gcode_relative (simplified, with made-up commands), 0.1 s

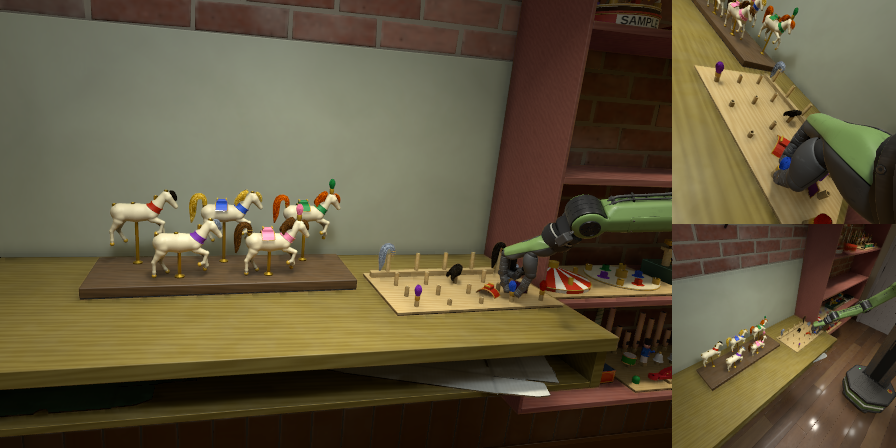R 560 -514 37, 3 -4 -100, 63 -77 5, 2, tips 15 35 125, 16 59 125, 7 43 74, -10 40 66. Base. Camera 1050 444 412, -9 -97 -25, -100 7 7

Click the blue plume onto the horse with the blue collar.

G91 G1 X0.0 Y0.0 Z0.0 A0.0 B0.0 C0.0 S0.0
M100 (thumb) -0.1 -3.3 0.2
M100 (index) -0.9 1.1 0.1
